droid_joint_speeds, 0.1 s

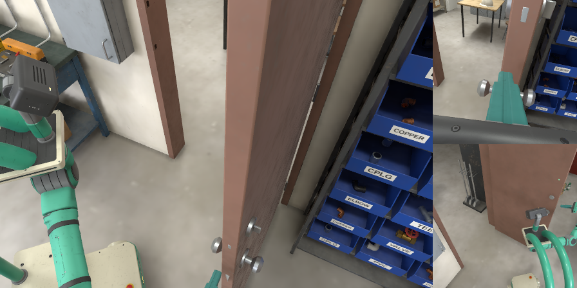R joints 91 71 -40 70 123 -104 -58, 461 -476 1235, 60 72 -33, 77 -64 0, 0. Camera 390 -704 2091, 20 60 -78, 95 -32 -1

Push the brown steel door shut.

[-0.49, 0.28, 0.01, -1.12, 0.11, -0.17, -0.53, 1.00]
